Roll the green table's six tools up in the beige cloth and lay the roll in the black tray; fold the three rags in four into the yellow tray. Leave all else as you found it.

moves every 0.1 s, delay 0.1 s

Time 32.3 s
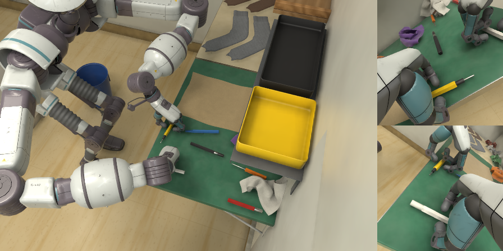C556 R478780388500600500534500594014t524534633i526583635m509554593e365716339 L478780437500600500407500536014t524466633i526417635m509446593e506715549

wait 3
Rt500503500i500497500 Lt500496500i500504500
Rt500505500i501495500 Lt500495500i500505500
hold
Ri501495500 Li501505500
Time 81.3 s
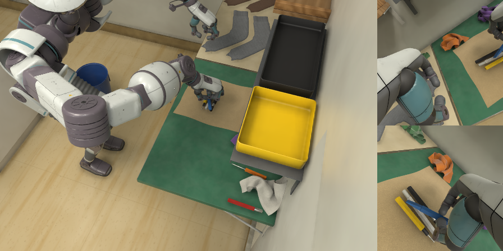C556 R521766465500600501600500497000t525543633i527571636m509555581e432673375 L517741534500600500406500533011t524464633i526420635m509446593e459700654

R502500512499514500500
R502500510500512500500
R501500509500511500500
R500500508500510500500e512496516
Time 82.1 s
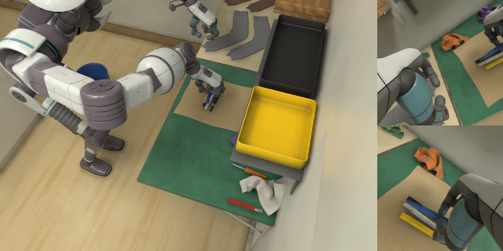C556 R522766472500600500595500469000t525543633i528571636m509555581e441672386 L517741534500600500406500533011t524464633i526420635m509446593e458700654

R500507503500504500500
R500509503500504500500
R500510502500503500500
R500509502500502500500
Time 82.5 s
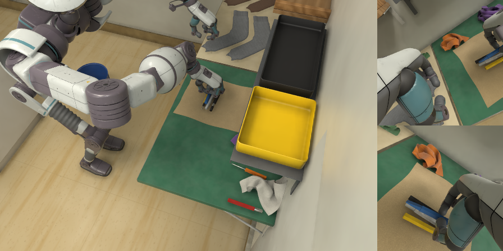C556 R522770473500600501593501464000t525543633i528571636m509555581e444674388 L517741534500600500406500533011t524464633i526420635m509446593e458700654

R500508502500502500500
R500505502
hold
R500500500
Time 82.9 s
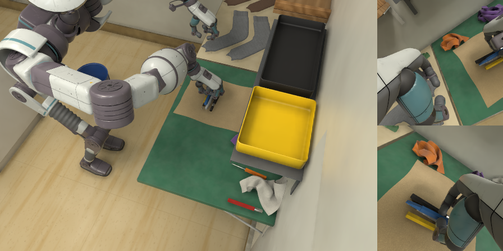C556 R522772474500600501593501462000t525543633i528571636m509555581e445675389 L517741534500600500406500533011t524464633i526420635m509446593e458700654

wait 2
R500502500500501500500
R500505500500502500500e502499503
R500507500500503500500
R501507500500503500500
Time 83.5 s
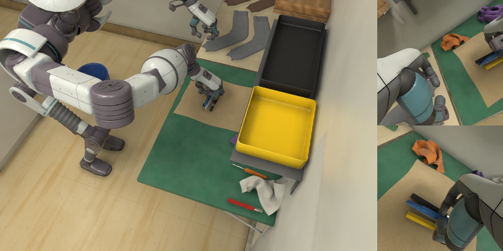C556 R522773474500600501592501460000t525543633i528571636m509555581e446675390 L517741534500600500406500533011t524464633i526420635m509446593e458700654

R500507500500503500500
R500506500
R500503500500501500500
R500501500
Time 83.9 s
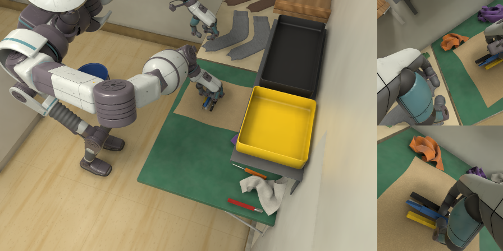C556 R522776473500600501590500457000t525543633i528571636m509555581e447677390 L517741534500600500406500533011t524464633i526420635m509446593e458700654

hold
hold
Rt500503499
Rt500501499i500498499
Rt500499500i500501500
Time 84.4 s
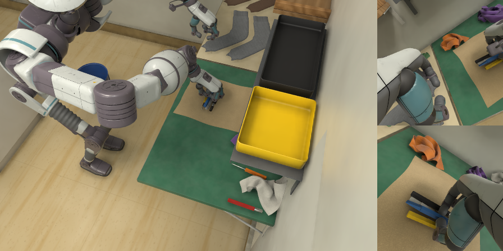C556 R522776473500600501590500457000t525543633i527571636m509555581e447677390 L517741534500600500406500533011t524464633i526420635m509446593e458700654

hold
Rt500499500
Rt500499500i500501500
Rt500498500i500502500
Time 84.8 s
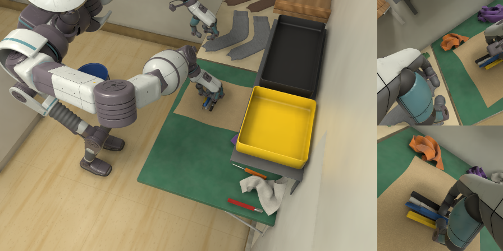C556 R522776473500600501590500457001t524542633i527572636m509555581e447677390 L517741534500600500406500533011t524464633i526420635m509446593e458700654

Rt500495500i499506500m500500501
Ri499507500m500499506
Rt500497500m500500507
Rm500500508
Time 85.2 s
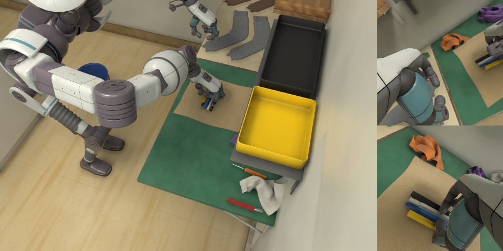C556 R522776473500600501590500457008t524538633i527578636m509554586e447677390 L517741534500600500406500533011t524464633i526420635m509446593e458700654

Rm500500506
Rm500500505
hold
hold
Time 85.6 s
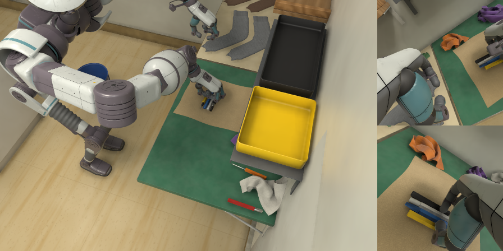C556 R522776473500600501590500457009t524537633i526579636m509554593e447677390 L517741534500600500406500533011t524464633i526420635m509446593e458700654

hold
R500497500
R500493500
R500488500
R500485500
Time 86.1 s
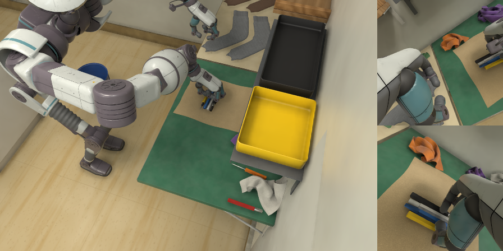C556 R522773473500600501590501457009t524537633i526579636m509554593e446676390 L517741534500600500406500533011t524464633i526420635m509446593e458700654

R500484500e496488500
R500485499
R500489499
R500493497500498500500
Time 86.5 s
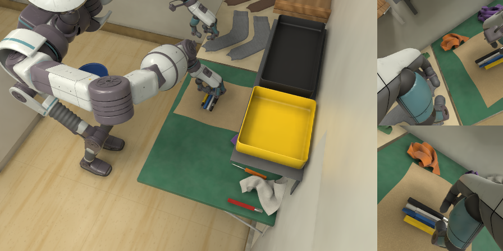C556 R522767473500600501590500457009t524537633i526579636m509554593e444672390 L517741534500600500406500533011t524464633i526420635m509446593e458700654

R499496492499496500500
R499497486499493499500
R498497481499491499500
R497497476499489498500e478498475
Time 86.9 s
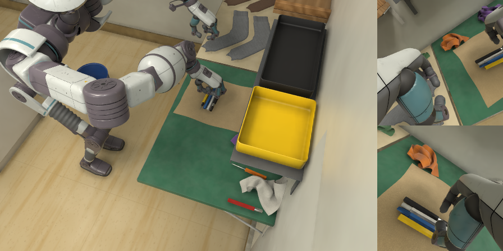C556 R521766468501600499594499465009t524537633i526579636m509554593e440672384 L517741534500600500406500533011t524464633i526420635m509446593e458700654

R496497473499486498500e473498471
R496497470499484498500e469500468
R496497466499483498500e466503467
R497497463499482498500e463503467
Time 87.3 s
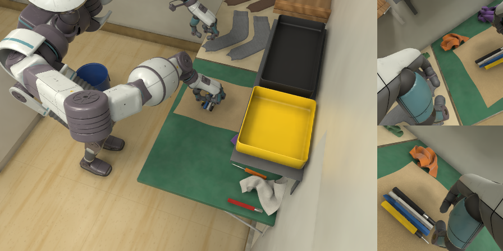C556 R520765456504600498599496487009t524537633i526579636m509554593e428672372 L517741534500600500406500533011t524464633i526420635m509446593e458700654

R497498461499481498500e461503468
R496499460498481498500e461508469
R496498459498481498500e460517468
R497499459498481498500e462520471
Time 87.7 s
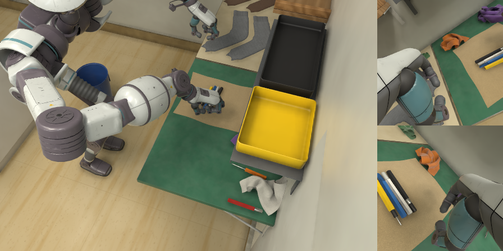C556 R518764440507600496599493515009t524537633i526579636m509554593e412675359 L517741534500600500406500533011t524464633i526420635m509446593e458700654

R498499459498482498500e466512478
R498500461498482498500e468511481
R499499462498483498500e471514483
R499500464498484498500e476515486
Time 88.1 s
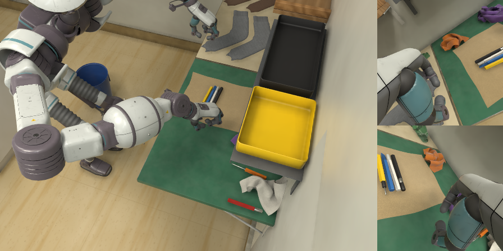C556 R518764423511599496591491540009t524537633i526579636m509554593e398681350 L517741534500600500406500533011t524464633i526420635m509446593e458701654

R500500464497486498500e479510489
R501500465497486498500e484509492
R501502465496486498500
R501500466496487498500
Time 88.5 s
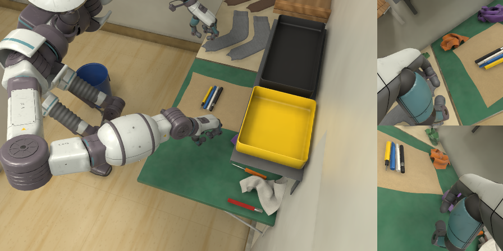C556 R518763409516599494581491558009t524537633i526579636m509554593e391686346 L517741534500600500406500533011t524464633i526420635m509446593e458700654

R500501478497491499500
hold
hold
R500500501
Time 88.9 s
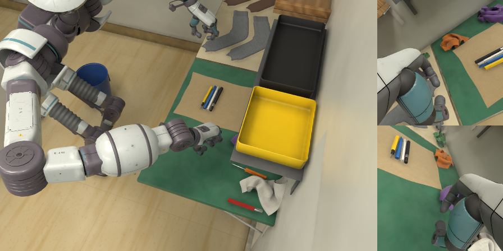C556 R518764403517598493576491564009t524537633i526579636m509554593e389689345 L517741534500600500406500533011t524464633i526420635m509446593e458700654

R500500497
R501501484498495498500
R502502469496489497500e492512496
R502503461495486497500e493516496
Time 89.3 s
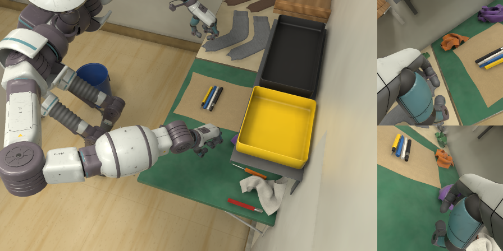C556 R518764397520598492571492570009t524537633i526579636m509554593e387691344 L517741534500600500406500533011t524464633i526420635m509446593e458700654

R504502460495486497500e496516497
R505503462495486497500e498515498
R506502463495487497500e499511499
R506502465495489497500e503510500
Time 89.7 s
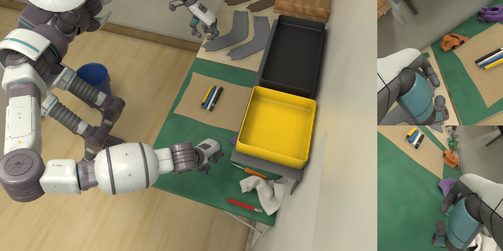C556 R520765381526596490555494583009t524537633i526579636m509554593e386697343 L517741534500600500406500533011t524464633i526420635m509446593e458700654

R508502466495490497500e505509501
R510503469496491498500e511506503
R512503473497492498500
R513503478497494499500
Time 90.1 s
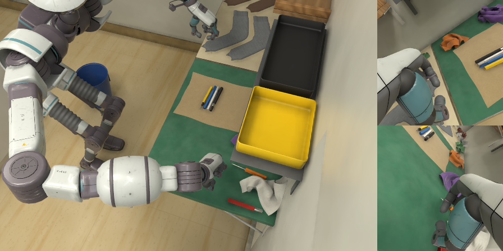C556 R525766367532594489542497591009t524537633i526579636m509554593e389701344 L517741534500600500406500533011t524464633i526420635m509446593e458700654

R515502480498496500500
R518502482498497500500
R521502483499498500500
R523503484499498500500e527503511
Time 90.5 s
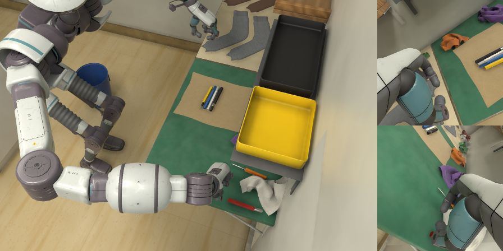C556 R532766360532594489538498592009t524537633i526579636m509554593e398703347 L517741534500600500406500533011t524464633i526420635m509446593e458700654

R525503484499498500500e529500514
R525503485e530501515
R524502486499499500500e529503516
R521505488e527507515
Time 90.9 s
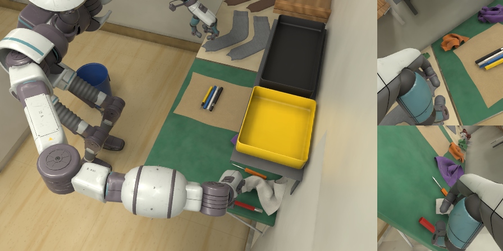C556 R542768354532594489536498593009t524537633i526579636m509554593e410705353 L517741534500600500406500533011t524464633i526420635m509446593e458700654

R519504491498500500500
R514504494
R510504496499499500500t500498500i500501500
R507506496
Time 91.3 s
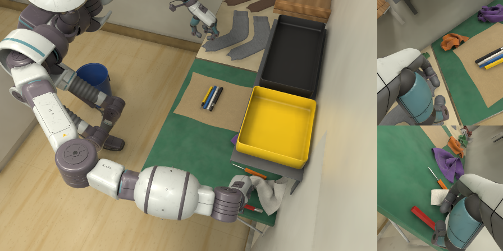C556 R548769350532594489535500594009t524537633i526579636m509554593e419707358 L517741534500600500406500533011t524464633i526420635m509446593e459700654

R507508497
R506507498t500498500i499502500
R504505499t500499500
hold
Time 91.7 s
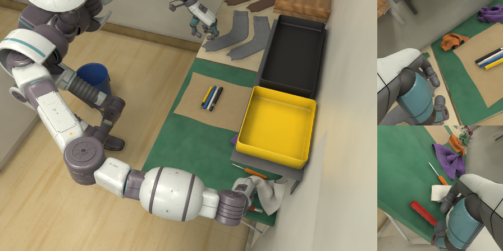C556 R550772349532594489534500594012t524535633i526581636m509554593e422709361 L517741534500600500406500533011t524464633i526420635m509446593e459700654

hold
hold
hold
R501503500
R501506500
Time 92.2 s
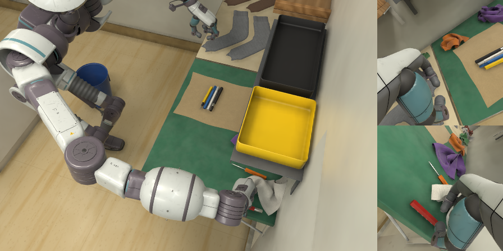C556 R550772349532594488534500594013t524535633i526582636m509554593e423709361 L517741534500600500406500533011t524464633i526420635m509446593e458700654

R500509501
R499509500
R500510500
R500509500
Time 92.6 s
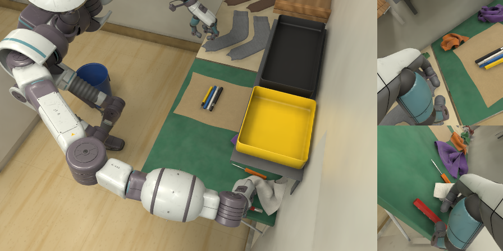C556 R550776350532594489534500594013t524535633i526582636m509554593e423711361 L517741534500600500406500533011t524464633i526420635m509446593e458700654

R500509501
R500507500
hold
hold
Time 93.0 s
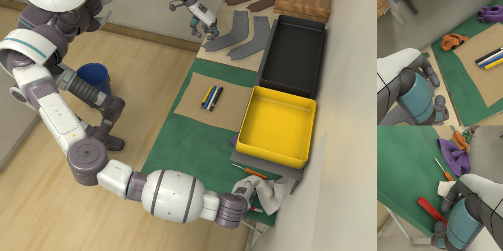C556 R550778350532594489534500594012t524535633i526581635m509554593e423713361 L517741534500600500406500533011t524464633i526420635m509446593e458700654

hold
Rt500504500i501497500
Rt500505500i501495500
hold
Ri500495500
Ri500495500
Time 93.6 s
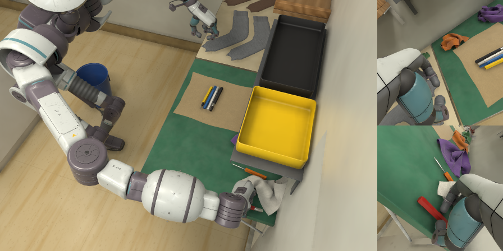C556 R551778350532594489534500594006t524539633i527578635m509554593e423713361 L517741534500600500406500533011t524464633i526420635m509446593e458700654

Rt500501500
Rt500502500i501495500
Rt500503500i501495500
Rt500504500
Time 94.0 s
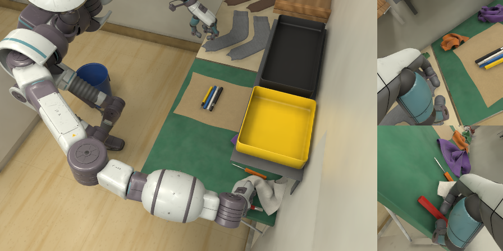C556 R551778350532594489534500594002t524541633i527573635m509554593e423713361 L517741534500600500406500533011t524464633i526420635m509446593e458700654

Rt500501500i500499500
Rt500503498i500497498m500500498
Rt500504498i500496498m500499496
hold
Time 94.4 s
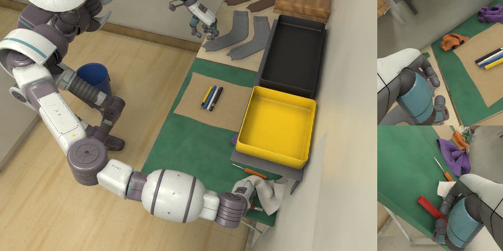C556 R550778350532594489534500594001t524542633i527572635m509554592e423713361 L517741534500600500406500533011t524464633i526420635m509446593e458700654

Rm500500496
Rm500500496
Rm500500496
Rm500500496
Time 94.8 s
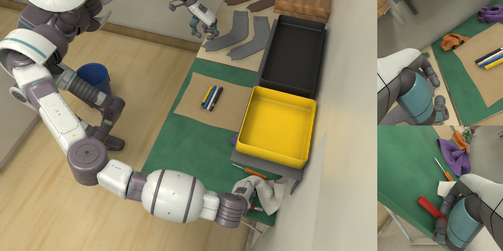C556 R550778350532594489534500594000t524542633i527572635m509554586e423713361 L517741534500600500406500533011t524464633i526420635m509446593e458700654

hold
Rm500501497
R500500499
R500498499
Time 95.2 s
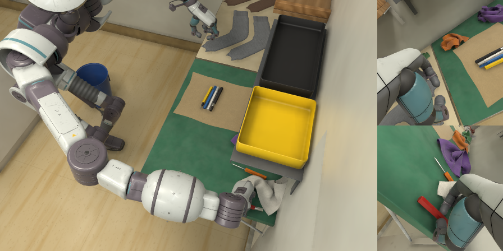C556 R550778350532594489534500594001t524542633i527572635m509554583e423713361 L517741534500600500406500533011t524464633i526420635m509446593e458700654

R500495499t501503499m500501499
R500492500t500502499i500498499m500500501
R498490501m500500502
R495489503
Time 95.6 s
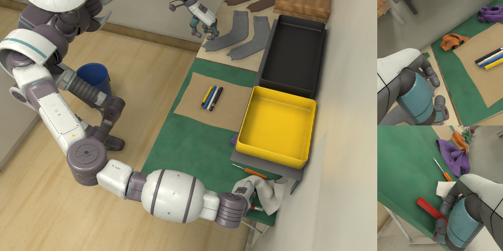C556 R550776350532594488534500594001t524542633i527572635m509555582e422711361 L517741534500600500406500533011t524464633i526420635m509446593e458700654

R491489504m500500502
R487488505
R485490505
R488492505
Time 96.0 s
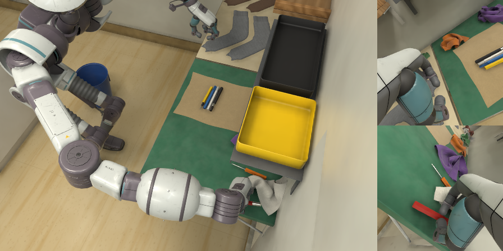C556 R546772351532594488535500594000t524542633i527572635m509555584e415709356 L517741534500600500406500533011t524464633i526420635m509446593e458700654

R493495504
hold
R499500500
R500500500
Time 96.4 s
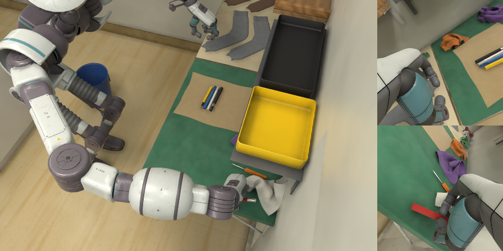C556 R543770353532594488534500594000t524543633i527572635m509555584e413708355 L517741534500600500406500533011t524464633i526420635m509446593e458700654

hold
R499499501e500494500
R496499502500500501500e497495498
R492497505e492496495
R487499508501501502500e488496493
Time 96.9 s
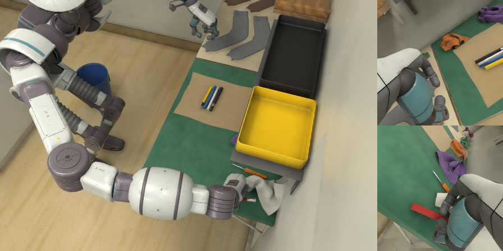C556 R542770353531594488534500594000t524543633i527572635m509555584e411707354 L517741534500600500406500533011t524464633i526420635m509446593e458701654

R484495511502501503500e485494492
R480495513502501504500e483496491
R479495516502502504500e482496490
R480494516502502504500e481491492
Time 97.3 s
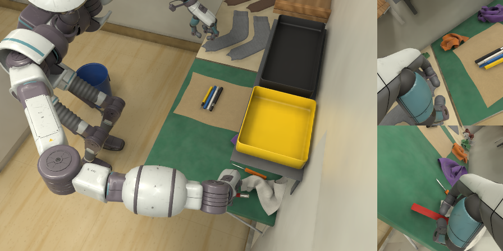C556 R535768358527596490536500593000t524543633i527572635m509555584e404704350 L517741534500600500406500533011t524464633i526420635m509446593e458701654

R480496517503502504500
R482495517503502503500i500497499
R483498518503503504500
R486498519503504503500
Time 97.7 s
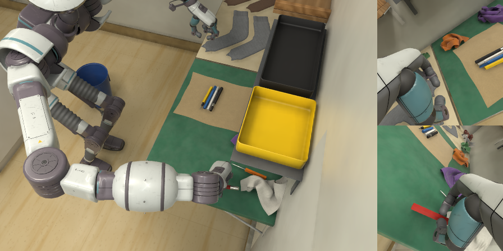C556 R527767365522597492539499592000t524542633i527571635m509555584e397702347 L517741534500600500406500533011t524464633i526420635m509446593e458700654

R488498522503505503500
R489499526503507503500e490494496
R491498530503508503500e491491497
R492498533503510503500e493489498
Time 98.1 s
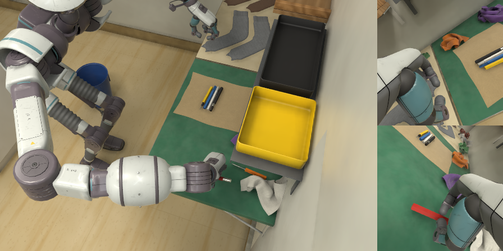C556 R522766375517598494547497588000t524542633i527571635m509555584e393700345 L517741534500600500406500533011t524464633i526420635m509446593e458701654

R493497536503511503500t501503499
R494498539503513503500i501497498m500500499
R495499540503514503500t501504499i501496498m500500498
R496498541503514503500m500500497e502485502
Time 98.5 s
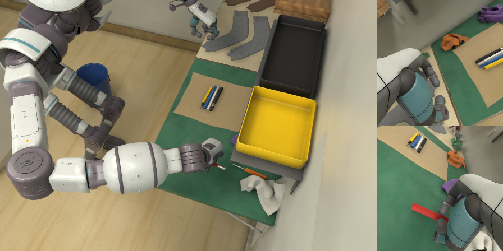C556 R519765391512599495562497578000t524543633i527571635m509555584e391695345 L517741534500600500406500533011t524464633i526420635m509446593e458700654

R497498542503514503500e505482503
R498498542503515502500e508479506
R498499541503515502500e510480507
R499499540503515502500e515479510
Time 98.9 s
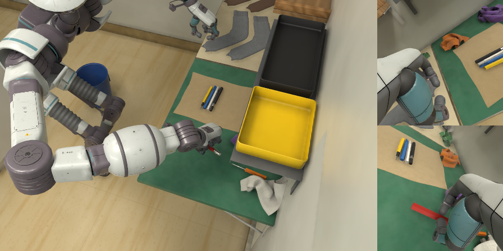C556 R518765408507600496577497563000t524543633i527571635m509555581e395687348 L517741534500600500406500533011t524464633i526420635m509446593e459700654

R500499537503515502500e516479511
R502499536502514502500
R502500534502514502500
R503500532502514501500
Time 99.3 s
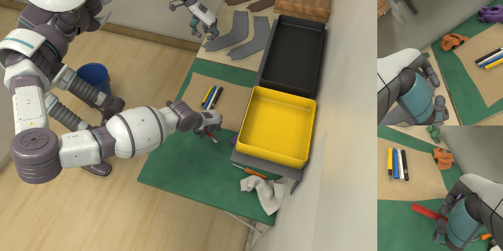C556 R518765423503600498589498546000t525543633i527571635m509555581e402679352 L517741534500600500406500533011t524464633i526420635m509446593e458700654

R503500531501514501500e521489514
R504500532501515501500e523488516
R504500534501516501500
R505500534501516500500
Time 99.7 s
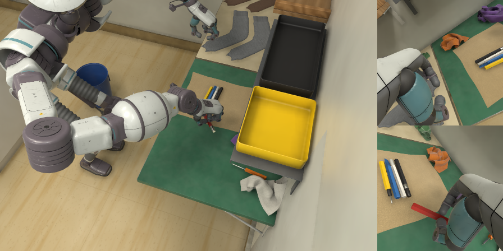C556 R519765436501600500597499526000t524543633i527571635m509555581e412675359 L517741534500600500406500533011t524464633i526420635m509446593e459701654

R505500534500516500500
R505501533500516501500e530496522
R506500532500516501500e531495525
R506501531500515500500e530495526
